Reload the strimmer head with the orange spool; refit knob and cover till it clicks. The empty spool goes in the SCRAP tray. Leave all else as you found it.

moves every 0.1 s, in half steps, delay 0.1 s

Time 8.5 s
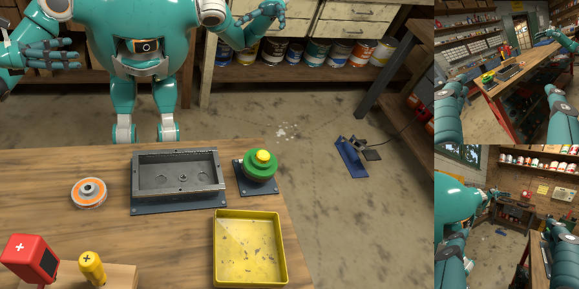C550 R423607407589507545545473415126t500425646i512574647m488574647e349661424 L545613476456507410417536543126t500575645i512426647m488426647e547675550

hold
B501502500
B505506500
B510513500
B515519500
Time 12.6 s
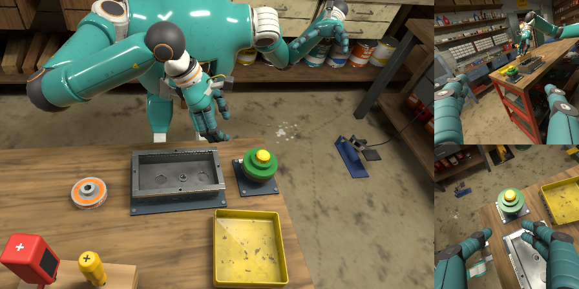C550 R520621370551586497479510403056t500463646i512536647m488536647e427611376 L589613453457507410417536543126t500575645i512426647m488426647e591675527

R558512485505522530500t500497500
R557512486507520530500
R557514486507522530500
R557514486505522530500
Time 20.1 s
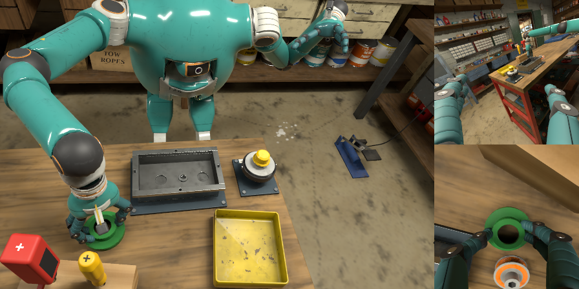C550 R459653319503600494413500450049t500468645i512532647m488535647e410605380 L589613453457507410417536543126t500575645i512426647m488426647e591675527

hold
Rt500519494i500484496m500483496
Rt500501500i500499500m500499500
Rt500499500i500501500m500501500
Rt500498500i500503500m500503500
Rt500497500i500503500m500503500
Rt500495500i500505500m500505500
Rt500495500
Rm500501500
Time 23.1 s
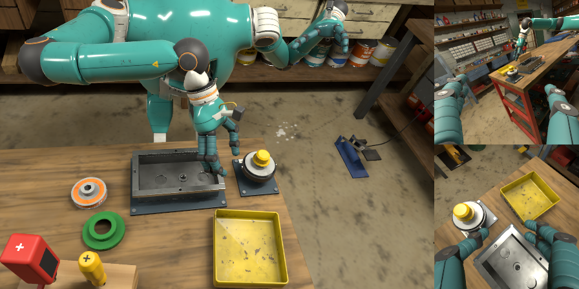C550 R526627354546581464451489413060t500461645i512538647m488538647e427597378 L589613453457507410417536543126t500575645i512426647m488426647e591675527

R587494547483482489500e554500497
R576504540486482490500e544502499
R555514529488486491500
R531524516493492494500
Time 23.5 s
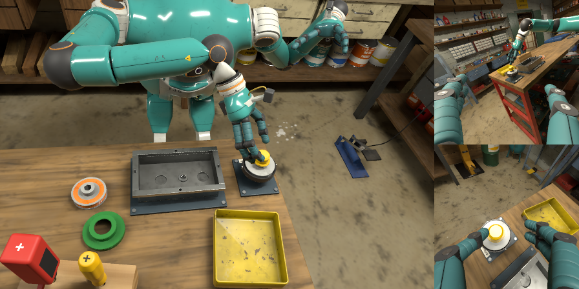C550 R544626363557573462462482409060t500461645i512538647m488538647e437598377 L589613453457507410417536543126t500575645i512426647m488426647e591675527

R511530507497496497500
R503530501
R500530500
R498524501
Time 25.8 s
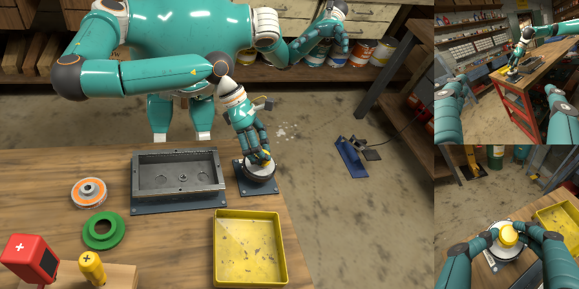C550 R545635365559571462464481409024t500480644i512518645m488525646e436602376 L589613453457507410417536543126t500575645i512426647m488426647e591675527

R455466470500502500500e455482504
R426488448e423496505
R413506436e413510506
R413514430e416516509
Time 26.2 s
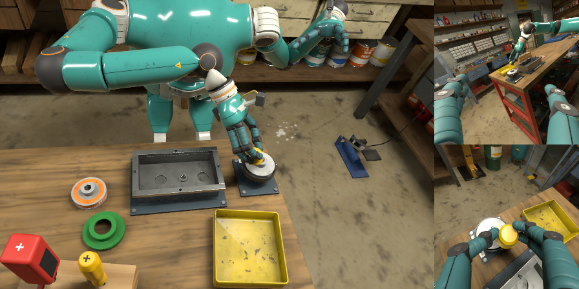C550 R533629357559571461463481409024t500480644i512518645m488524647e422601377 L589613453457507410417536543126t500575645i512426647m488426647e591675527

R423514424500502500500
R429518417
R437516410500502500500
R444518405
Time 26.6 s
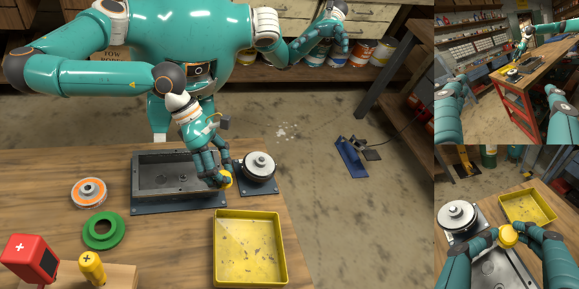C550 R517633340559571461462481409024t500480644i512518645m488524647e410605380 L589613453457507410417536543126t500575645i512426647m488426647e591675527

R455520401500502500500
R464528402e509518495
R475552420500502500500e514522493
R483574442
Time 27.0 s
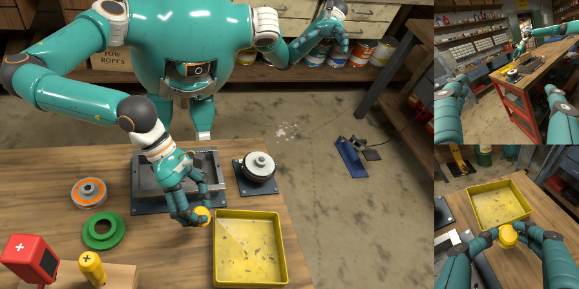C550 R508638319558571461461482410024t500480644i512518645m488524647e410610379 L589613453457507410417536543126t500575645i512426647m488426647e591675527

R490574467498502501500
R495560487498502501500
R499542496
R500526500
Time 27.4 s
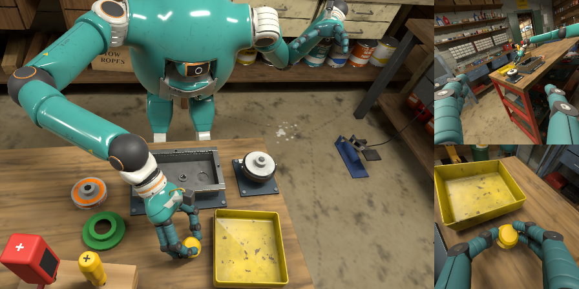C550 R506653312558571460461481410024t500480644i512518645m488524647e411617379 L589613453457507410417536543126t500575645i512426647m488426647e591675527

R501514502
hold
hold
hold
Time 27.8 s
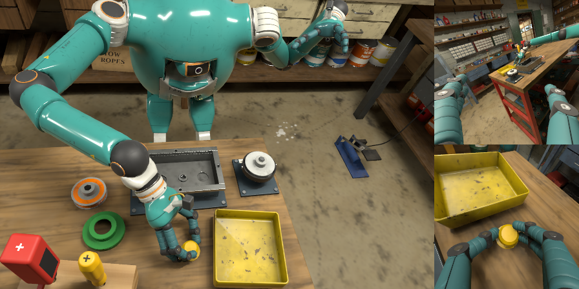C550 R506655312558571459460481410024t500480644i512518645m488525647e411618379 L589613453457507410417536543126t500575645i512426647m488426647e591675527

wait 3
R500502500t500503499i500499500m500495499
R500500500t500501500i500499500m500499500
R500498500t500498500i500502500m500502500
R500496500t500497500i500503500m500503500
R500492500t500496500i500505500m500504500
R500484500t500494500i500508501m500505500
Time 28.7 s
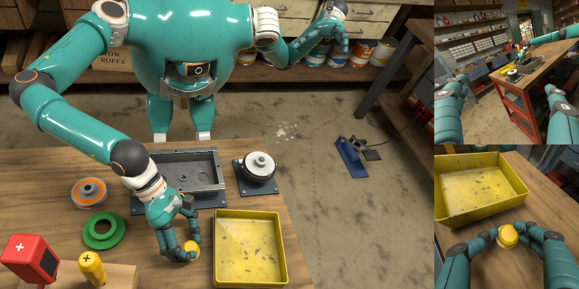C550 R506654312558571460460481410030t500477645i512520645m488528647e411618379 L589613453457507410417536543126t500575645i512426647m488426647e591675527

R500468500t500494501i500508501m500502500
R503450501t500495501
R511428513i500504501
R523416528497498499500t500498500e508458499
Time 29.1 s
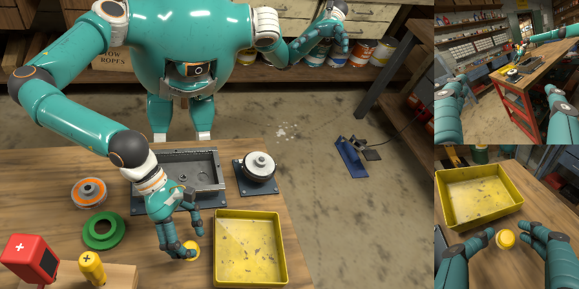C550 R507643313558571459460481410041t500471646i512528646m488530647e412613379 L589613453457507410417536543126t500575645i512426647m488426647e591675527

R539426549e509456501
R550446567499498498500e513466500
R560466576499496498500e520478497
R563482579497496499500e522486496
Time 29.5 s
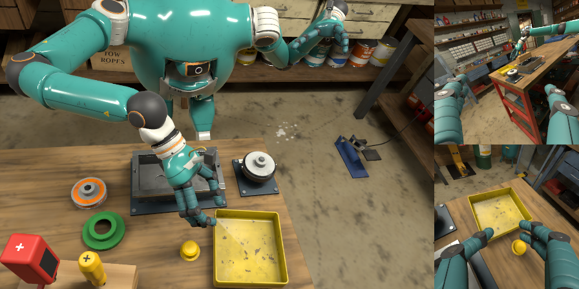C550 R517631327559570460462480410043t500469645i512529647m488530647e414605378 L589613453457507410417536543126t500575645i512426647m488426647e591675527

R564492583e530484495
R565496585497498499500
R564498583497496497500
R565502585
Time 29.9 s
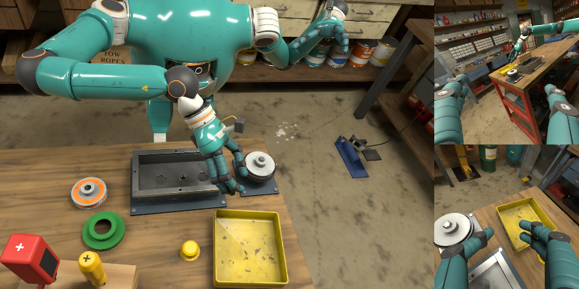C550 R531630345561568459464478409043t500469645i512529647m488530647e422603377 L589613453457507410417536543126t500575645i512426647m488426647e591675527

R564502583499498498500
R561506580499498498500e554490497
R549514563499498498500
R534524545
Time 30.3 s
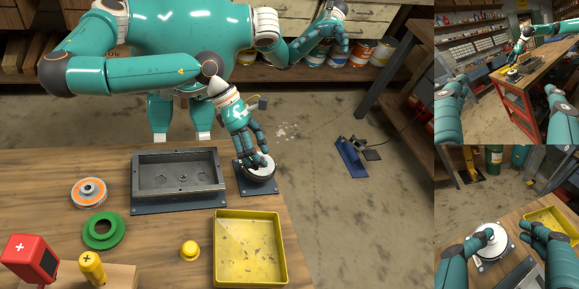C550 R544631362562567459464478409043t500469645i512529647m488530647e433602376 L589613453457507410417536543126t500575645i512426647m488426647e591675527

R516530522500498500500
R504532505
R500532500
R501528502
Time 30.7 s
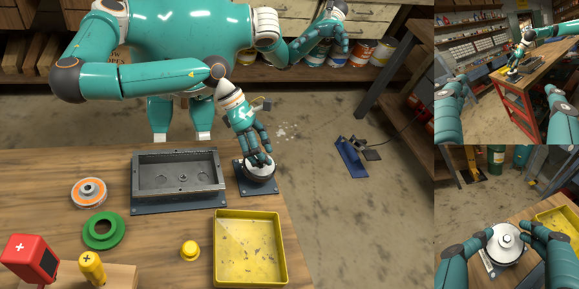C550 R546638365563567460465478409043t500469645i512529647m488530647e436606376 L589613453457507410417536543126t500575645i512426647m488426647e591675527

R501516502
R500508500
hold
Rt500498501
hold
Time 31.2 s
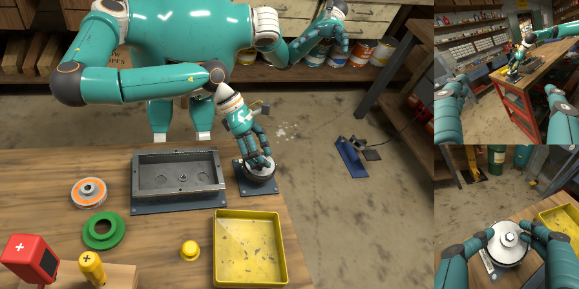C550 R546639365563566460465478409041t500471645i512529647m488530647e436607376 L589613453457507410417536543126t500575645i512426647m488426647e591675527

Rt500497501
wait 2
R496506501t500507501i500492500m500491500
R492506503t500511500i500488500m500488500
R494506502t500512500i500488500m500488500
Rt500501499i500500499m500498499
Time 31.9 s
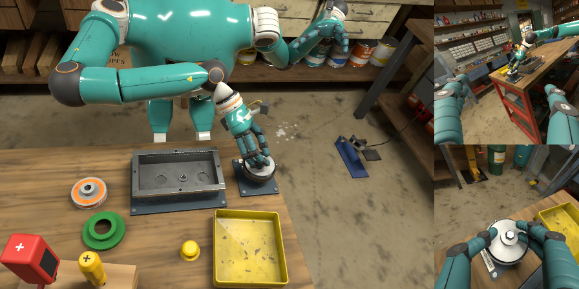C550 R545640366563566460465478409024t500480645i512519647m488524648e435607376 L589613453457507410417536543126t500575645i512426647m488426647e591675527

Rt500502498i500500498m500496497
Rt500506496i500498497m500492496
Rt500507497i500495498m500491497
R499496503t500509497i500493499m500488497
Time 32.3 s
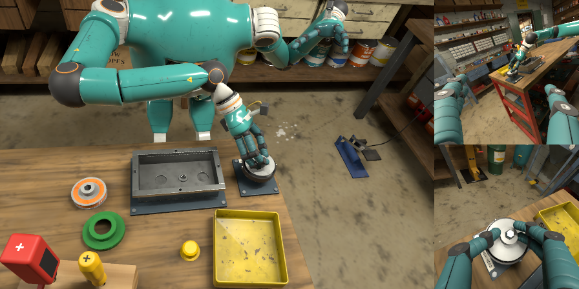C550 R545640366563567460465478409021t500483643i512517644m488524646e435607376 L589613453457507410417536543126t500575645i512426647m488426647e591675527

R499480503t500507498
R498460501t500507498m500487497e501472504
R498446501t500507498i500498500m500486496e499466504
R498446494t500506498e499468504
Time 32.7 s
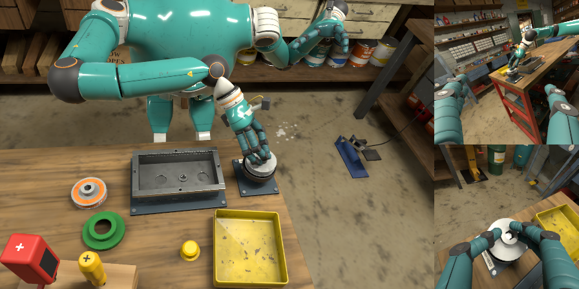C550 R545633366563567460465478409017t500484644i512512644m488524647e435603376 L589613453457507410417536543126t500575645i512426647m488426647e591675527

R495460468500504500500t500503500i500503501m500490498e494480502
R490474438500506500500t500501500i500504501m500492498e494492500
R488490415500508500500e489502498
R485502406500508500500t500503499m500493499e493508498
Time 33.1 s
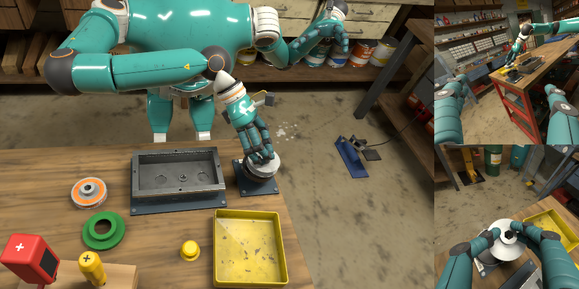C550 R544627354561567458462478410020t500481645i512515645m488523647e434600377 L589613453457507410417536543126t500575645i512426647m488426647e591675527

R484508404500508500500t500505499e493512498
R485508406498508501500e499514498
R486512403498508501500e506516498
R487514405500508500500t500505498i500499500m500492498e510516498
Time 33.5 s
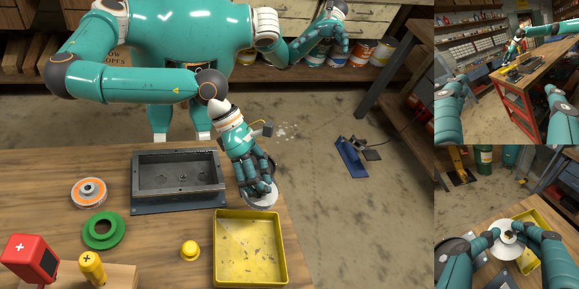C550 R540629333558567454457478413020t500482645i512516645m488523647e434603376 L589613453457507410417536543126t500575645i512426647m488426647e591675527

R487522411499508498500e516516498 Le497498499
R487530424497508499500t500506498
R490536450498506501500t500505498
R496538476500504500500t500506498i500499500m500491497
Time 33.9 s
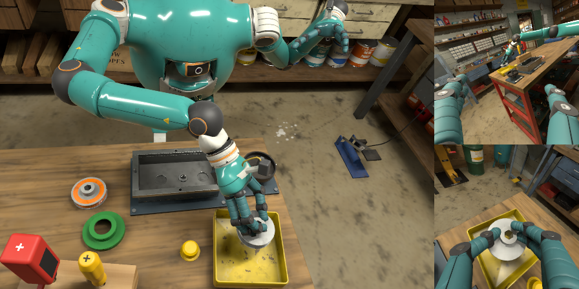C550 R538635316556567451452478415020t500482645i512515645m488523647e437608376 L589613453457507410417536543126t500575645i512426647m488426647e591675527

R499520492t500505499i500500501m500492498
R499506498500502500500t500504499
R500500500
Rm500493498
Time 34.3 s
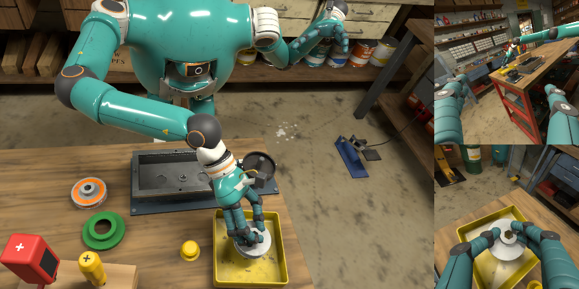C550 R538638315556567450451478416020t500482645i512515646m488523647e438609376 L589613453457507410417536543126t500575645i512426647m488426647e591675527

hold
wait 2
R502522499
R502544499
R500550500
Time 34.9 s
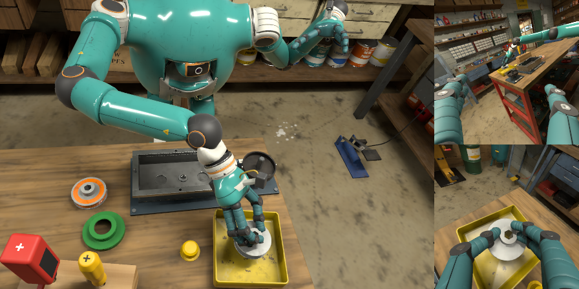C550 R538641315555567450451478416020t500482645i512515646m488523647e438612375 L589613453457507410417536543126t500575645i512426647m488426647e591675527

R500538500
R500530500
R500522500
hold
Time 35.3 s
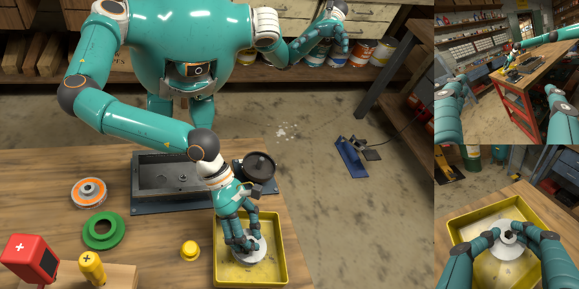C550 R538649315556567450451478416020t500482645i512515646m488523647e437616375 L589613453457507410417536543126t500575645i512426647m488426647e591675527

hold
R500504500500500500500
hold
Rm500494499
R500502500t500501500m500498500
R500500500t500499500i500501500m500501500e500492500
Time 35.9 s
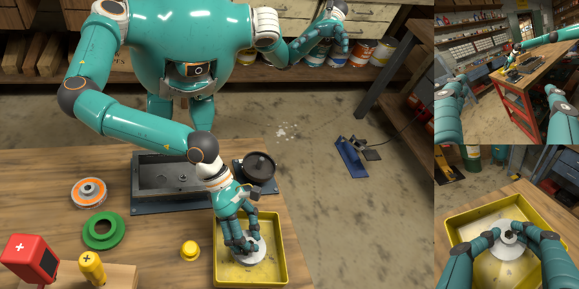C550 R538650315556566450451478416020t500482645i512515646m488524647e437616375 L589613453457507410417536543126t500575645i512426647m488426647e591675527

R500498500t500497500i500503500m500502500
R500496500t500496500i500504500m500503500
R500490500t500495500i500505500m500504500
R499484498t500490500i500511500m500507499
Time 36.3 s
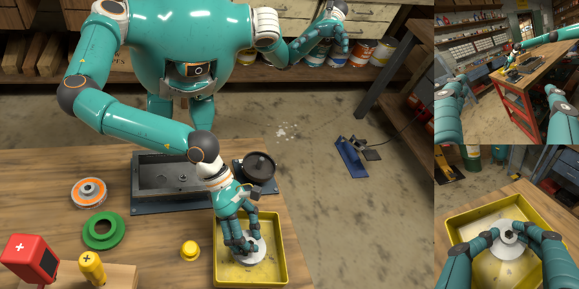C550 R538649315556566450451478416027t500478645i512518646m488527648e437615375 L589613453457507410417536543126t500575645i512426647m488426647e591675527

R498470501500502500500i500511500m500503499
R492454503500504500500i500508500
R472442510500510500500i500504501
R447440517503516501500
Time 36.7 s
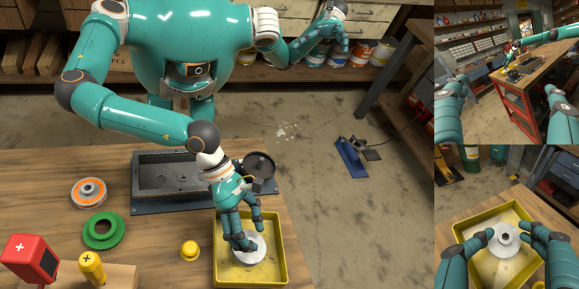C550 R535640316554567448448478418042t500470645i512528646m488530647e435610375 L589613453457507410417536543126t500575645i512426647m488426647e591675527

R423452522503518501500e436460506
R412474526503516501500
R407486530501516502500
R405494531503518501500
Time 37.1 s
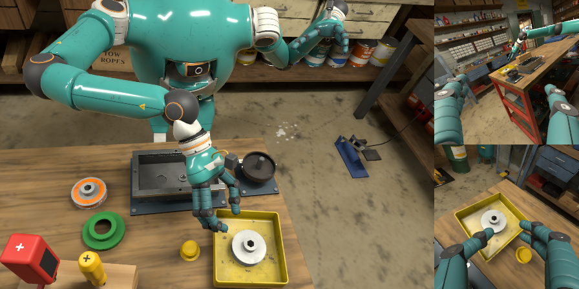C550 R516632322546567442438478425043t500470645i512529647m488530647e419604378 L589613453457507410417536543126t500575645i512426647m488426647e591675527

R404496529503518501500
R404498529503518501500e423488528
R405496531503518501500e427480533
R405494531503518501500
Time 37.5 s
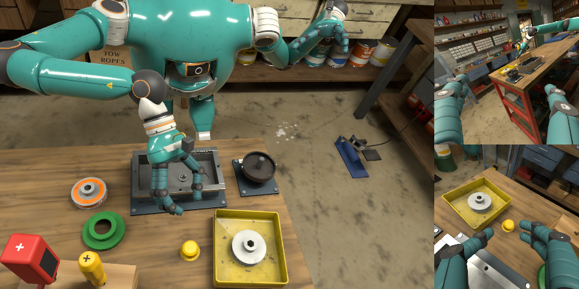C550 R495632328537568437428479434043t500470645i512529647m488530647e401601384 L589613453457507410417536543126t500575645i512426647m488426647e591675527

R405496531503518501500
R404496529503518503500
R404496529503516503500
R406498528503516501500e433486556
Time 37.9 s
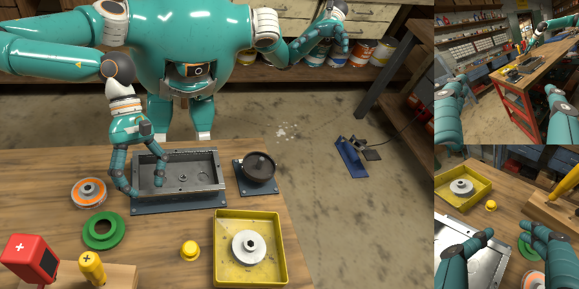C550 R474631335528570434420479444043t500470645i512529647m488530647e386600394 L589613453457507410417536543126t500575645i512426647m488426647e591675527

R406500528503518501500e439480561
R406506528503518501500
R414522527501518502500
R428538524501516502500
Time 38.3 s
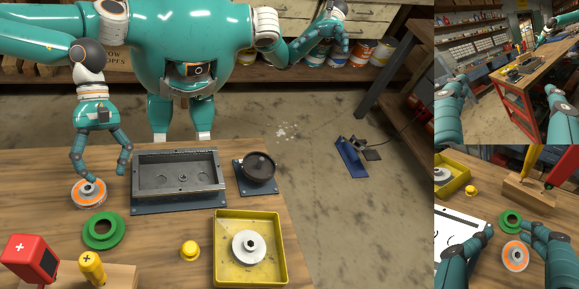C550 R453633341519570431413479455043t500470645i512529647m488530647e372597408 L589613453457507410417536543126t500575645i512426647m488426647e591675527

R454544515503512501500
R479540506503508501500
R494524500
R500508500500502500500
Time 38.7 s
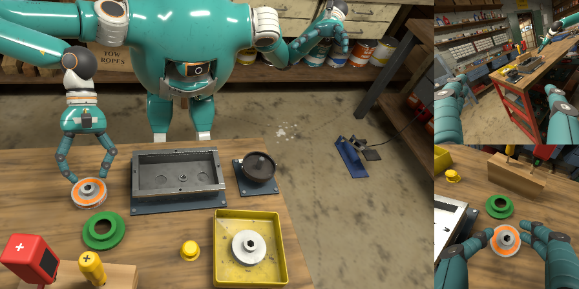C550 R446641343514571431411479460043t500470645i512529647m488530647e369598412 L589613453457507410417536543126t500575645i512426647m488426647e591675527

hold
R500500500
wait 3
R499518498
R497534499
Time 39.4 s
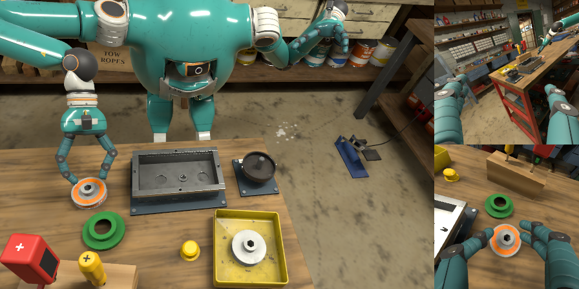C550 R446641343514571431410479461043t500470645i512529647m488530647e369598412 L589613453457507410417536543126t500575645i512426647m488426647e591675527

R497538499
R499530498
R500528500
R500524500
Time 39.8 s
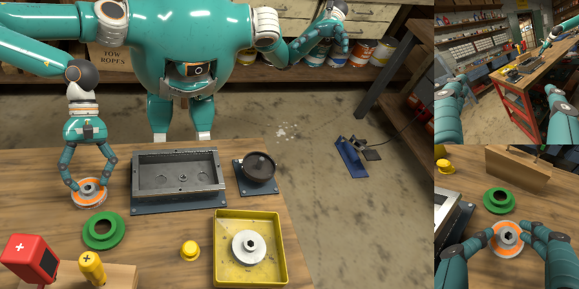C550 R446649342514571431410479461043t500470645i512529647m488530647e369601411 L589613453457507410417536543126t500575645i512426647m488426647e591675527

R500516500
Rt500499501
hold
hold
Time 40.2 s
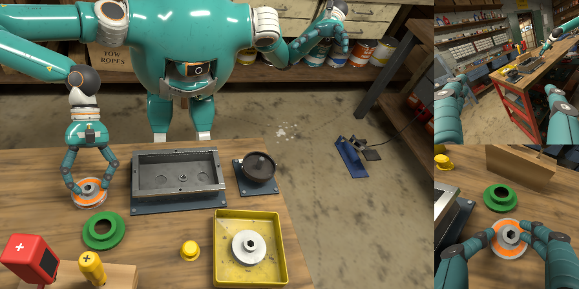C550 R446651342514571431410480461041t500471645i512529647m488530647e369601411 L589613453457507410417536543126t500575645i512426647m488426647e591675527

Rt500497501
hold
Rt500496501
hold
Rt500495501
hold
Rt500498501
hold
R499504498t500508500i500491500m500491500
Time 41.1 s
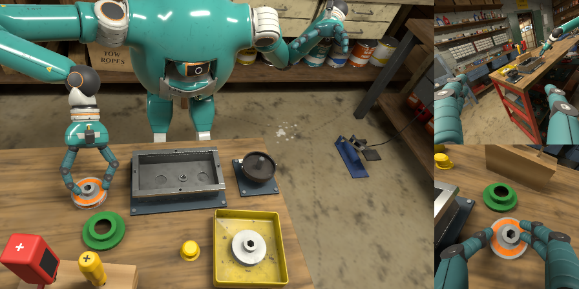C550 R446651342514571431410479461044t500469646i512529647m488530647e369601411 L589613453457507410417536543126t500575645i512426647m488426647e591675527

R497506499t500513500i500488500m500488500
Rt500513500i500487500m500495500
Rt500504498i500500499m500496498
Rt500507496i500500498m500490496
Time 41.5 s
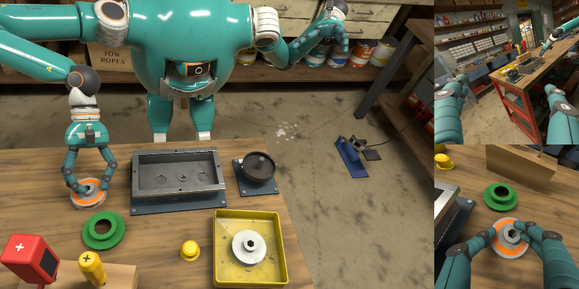C550 R446651342514571431410480461033t500474647i512518647m488530648e369601411 L589613453457507410417536543126t500575645i512426647m488426647e591675527

Rt500512494i500498497m500486496
Rt500514495i500495498
hold
R500490500501498502500t500513496i500498500
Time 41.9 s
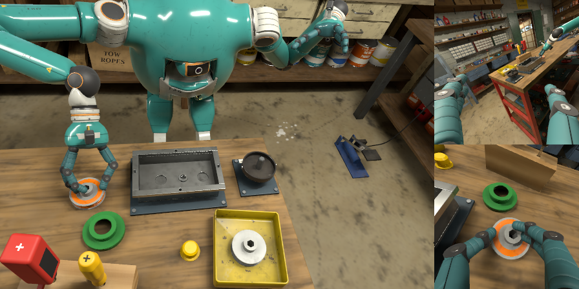C550 R446651342514571431410479461032t500474645i512516644m488530647e369601411 L589613453457507410417536543126t500575645i512426647m488426647e591675527

R500468500501494502500
R509438501500490500500t500510497i500502500m500488497
R525416506500484500500t500506498i500505501m500491498
R548412510500478500500t500508498i500503501m500490498e515478488
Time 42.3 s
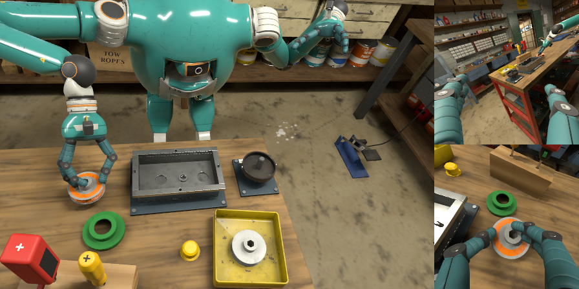C550 R448640343519571432414479454032t500474645i512517644m488530647e369598412 L589613453457507410417536543126t500575645i512426647m488426647e591675527

R571426514500476500500t500509497i500501500m500488498e529482468
R588448519500478500500t500511497i500498500e538490452
R596466523500478500500t500512496i500497499m500486497e550494444
R600482523500478500500t500513496e557498441
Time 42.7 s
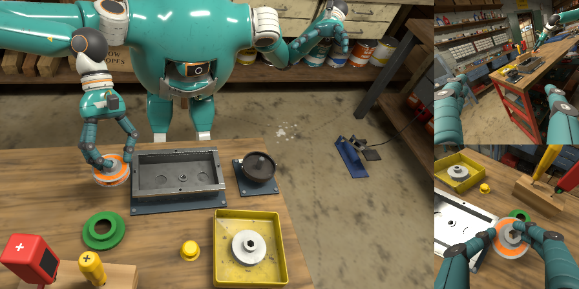C550 R467627347530571437423479440032t500474645i512517645m488531647e377595403 L589613453457507410417536543126t500575645i512426647m488426647e591675527

R603494524500478500500e563502441
R604500524499478498500e567504444
R604502524499476498500e573504448
R603504524500476500500e575500454
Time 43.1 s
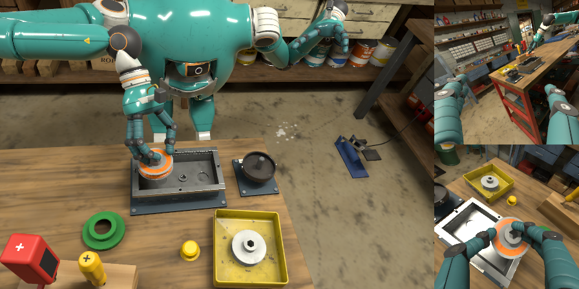C550 R490627353541571443434479427032t500474645i512516644m488531647e392596390 L589613453457507410417536543126t500575645i512426647m488426647e591675527

R604504524500476500500
R604502524499478498500
R602504522499478498500
R602504522500476500500e580502473
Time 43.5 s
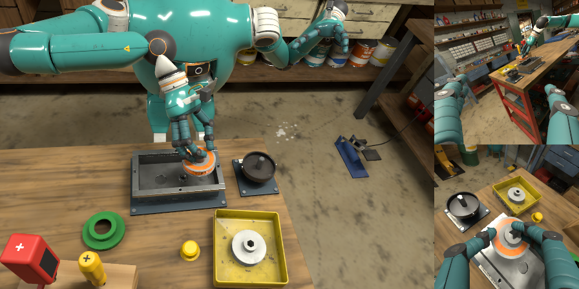C550 R513627358550571451448479417032t500474645i512516644m488531647e410597381 L589613453457507410417536543126t500575645i512426647m488426647e591675527

R603504524500478500500e582498479
R603502524499478498500
R600504523499478498500
R586502520499480498500
